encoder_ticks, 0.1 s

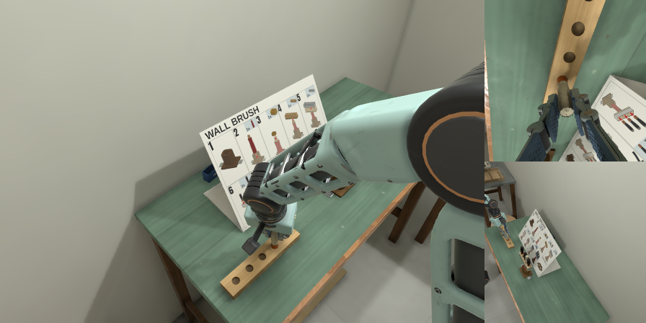R joints 6 14 1 130 -34 29 84, 433 -113 88, 18 -29 -94, 87 50 1, 20. Torso joints 275. Base. Camera 139 224 751, 56 -47 -69, -68 -73 -5
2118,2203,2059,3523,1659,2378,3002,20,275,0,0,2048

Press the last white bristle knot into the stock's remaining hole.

2134,2182,2069,3508,1690,2407,2959,10,275,0,0,2048
